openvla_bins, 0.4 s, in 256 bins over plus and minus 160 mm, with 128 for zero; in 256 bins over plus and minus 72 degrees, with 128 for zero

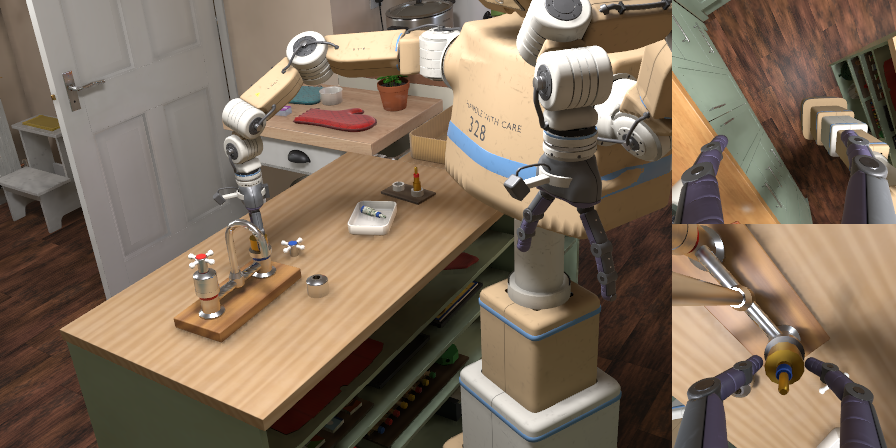R -182 35 1944, 10 89 45, -24 -42 88, 48, tips 0 -32 146, 0 32 147. L 281 49 1015, 8 89 44, -48 -35 80, 126, tips 0 75 146, 0 -74 147. Base. Camera 1015, -10 -89 -45

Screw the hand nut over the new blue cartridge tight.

128 128 128 128 128 128 67 128 136 128 128 120 127 128 128 128 128 128 128 255 128 128 128 128 128 128 128 128 128
